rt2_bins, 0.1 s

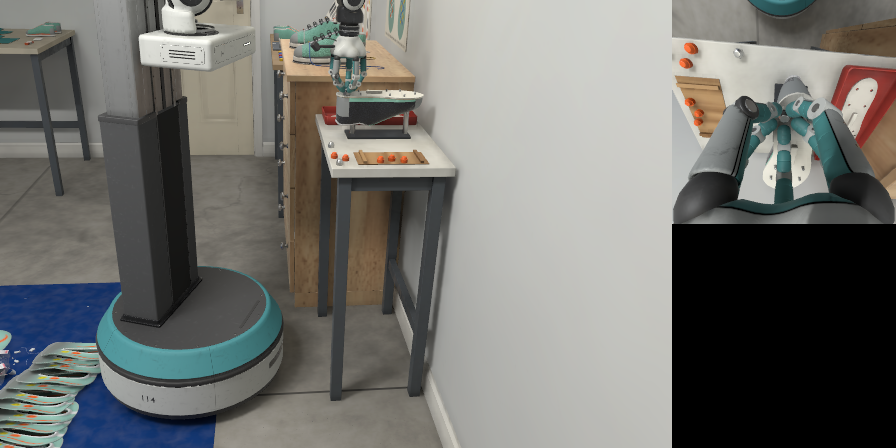R 454 223 977, 0 0 -100, 49 87 0, 19, tips 0 -17 146, 16 -5 146, 10 14 146, -10 14 146, -16 -5 146. Camera 830 -1531 1379, -20 88 -43, 97 23 3

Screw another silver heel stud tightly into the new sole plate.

0 128 128 128 128 128 167 224 128 128 128 128 128 128 128 128 128 128 128 128 128 128 128
